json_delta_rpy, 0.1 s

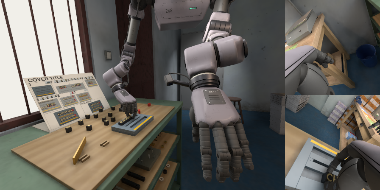R 257 -276 49, 0 0 -100, 58 82 0, 6, tips 15 31 124, 22 60 125, 5 44 63, -12 42 56, -28 40 51. L 621 -38 105, 0 0 -100, -100 0 0, 96, tips 15 12 123, 26 -105 124, 5 -106 125, -16 -106 122, -40 -102 103. Base. Camera 890 -128 292, -97 -12 -21, -12 99 -5

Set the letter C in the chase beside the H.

{"right": {"position": {"x": 0.0, "y": 0.0, "z": -0.6}, "grip": 0.09, "thumb": {"thumb_x": -0.7, "thumb_y": -3.4, "thumb_z": 0.6}, "index": {"index_x": 0.1, "index_y": 3.4, "index_z": 0.7}, "ring": {"ring_x": -0.1, "ring_y": -1.2, "ring_z": 1.3}, "little": {"little_x": -0.2, "little_y": -1.3, "little_z": -0.1}}}
